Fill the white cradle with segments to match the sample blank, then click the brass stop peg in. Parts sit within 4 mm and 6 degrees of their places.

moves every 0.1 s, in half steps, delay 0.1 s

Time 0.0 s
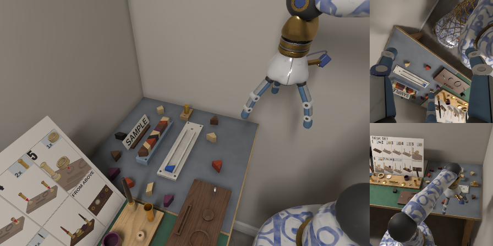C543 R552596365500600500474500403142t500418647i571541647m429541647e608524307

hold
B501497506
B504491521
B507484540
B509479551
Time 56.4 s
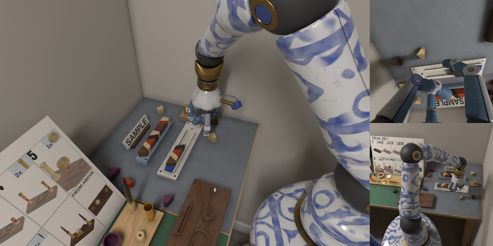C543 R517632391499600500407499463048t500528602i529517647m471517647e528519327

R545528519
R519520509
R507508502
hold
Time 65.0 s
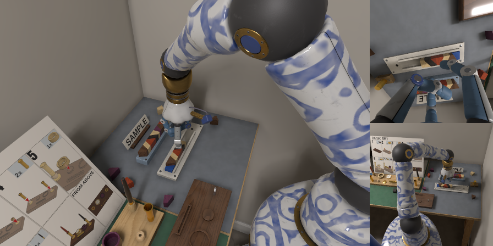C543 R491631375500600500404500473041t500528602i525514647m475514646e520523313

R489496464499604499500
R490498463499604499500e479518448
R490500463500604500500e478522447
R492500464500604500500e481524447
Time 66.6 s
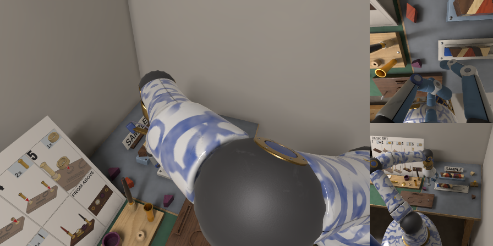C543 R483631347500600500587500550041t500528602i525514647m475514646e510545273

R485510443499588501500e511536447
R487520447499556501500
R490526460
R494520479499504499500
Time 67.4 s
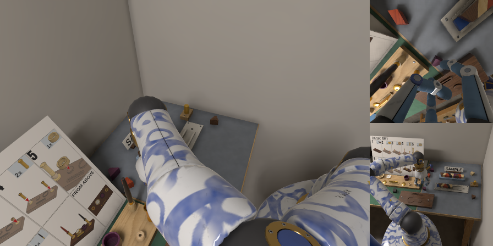C543 R480635334500600500600500492041t500528602i525514647m475514646e513553262

R501538507
R503530506500498500500
R501510501
hold
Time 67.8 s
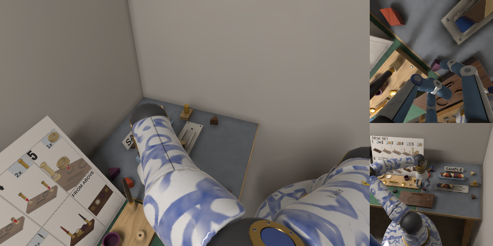C543 R480641334500600500600500492041t500528602i525514647m475514646e511555263

R500500500
hold
R501504501
R500508500
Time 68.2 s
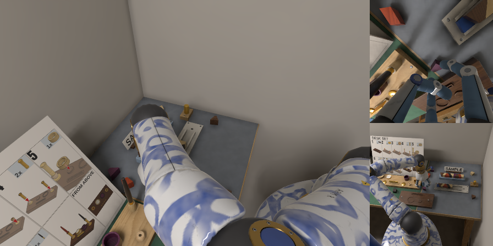C543 R480641334500600500600500493041t500528602i525514647m475514646e511555263

R500512500
R500512500
R500512500
R500512500
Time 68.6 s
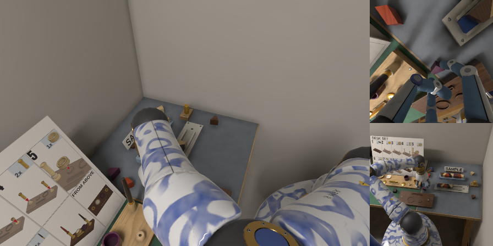C543 R480643334500600500600500493041t500528602i525514647m475514646e510556263

R500512500
R501510501e497512497
R501510501
R500508500
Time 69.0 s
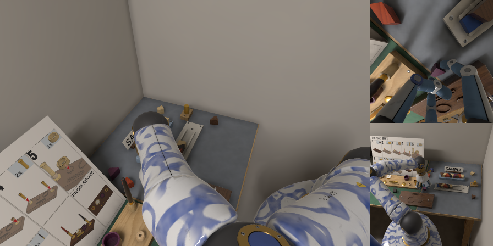C543 R480646335500600500600500493041t500528602i525514647m475514646e510558263

hold
hold
Ri496498500m504498500
Ri493496500m507496500
hold
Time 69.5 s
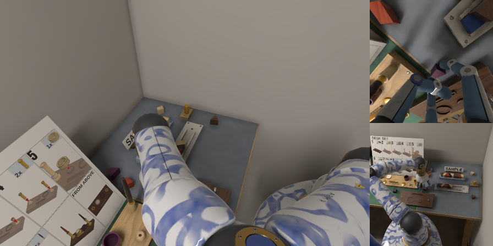C543 R480646334500600500600500493039t500528602i523513647m477513646e509559263

Ri496498500m504498500
hold
Ri498499499m502500500
Ri497499499m503499500
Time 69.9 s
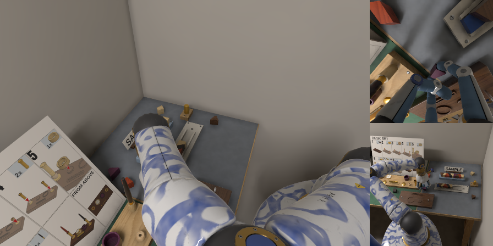C543 R480646334500600500600500493032t500528602i519511647m481511647e509559263

Rm504499500
Ri496499499m504499500
Rm505499499
Ri495499498
hold
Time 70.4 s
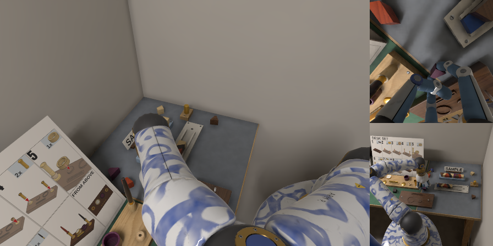C543 R480646334500600500600500493031t500528602i519510647m482510647e509559263

R500496500
R501480501
R503458506501498501500
R506432521501484501500
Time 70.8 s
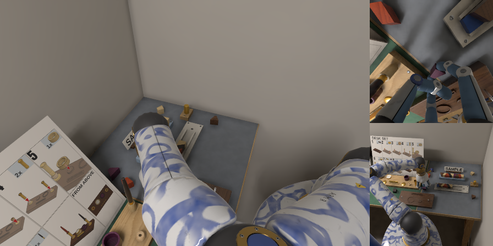C543 R480644335500600500600500493031t500528602i518510646m482510647e510556263

R512418543500464500500e504452531
R521432576499442499500e489452559
R528456602500422500500e480454584
R531480616500414500500
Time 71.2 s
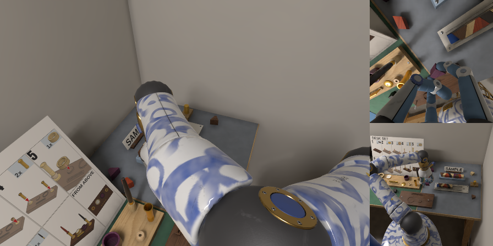C543 R483629346500600500597501523031t500528602i518510646m482510647e509546274

R533494619501412499500
R533504619501410499500e481476612
R532510615501414501500e486486608
R530530603501430501500
